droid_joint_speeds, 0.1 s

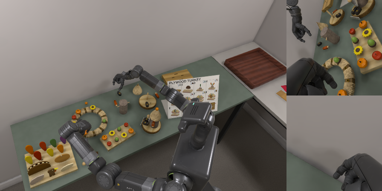R joints 43 45 -14 70 51 -65 33, 614 -456 134, 20 40 -89, 87 -49 -3, 36, tips 15 12 124, 15 82 125, 6 44 74, -10 40 66, -21 39 60. L joints 70 1 -29 47 65 -94 -77, 597 13 187, 17 -4 -98, 23 97 0, 18, tips 15 -24 124, 15 -70 125, 6 -44 74, -10 -40 66, -22 -39 60. Torso joints 330. Base. Camera 101 588 1374, 18 -63 -75, -93 -36 7

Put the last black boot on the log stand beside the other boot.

[-0.05, -0.03, -0.12, -0.41, -0.12, 0.31, -0.42, 0.62, 0.000, 0.000, 0.000, 0.000, 0.000, 0.000, 0.000, 0.000, 0.000, 0.000, 0.000, 0.000, 0.000, 0.000, 0.000, 0.00, 0.00, 0.00, 0.00, 0.00, 0.00, 0.00, 0.82, 0.000, 0.000, 0.000, 0.000, 0.000, 0.000, 0.000, 0.000, 0.000, 0.000, 0.000, 0.000, 0.000, 0.000, 0.000, 0.000, 0.000, 0.000, 0.00]
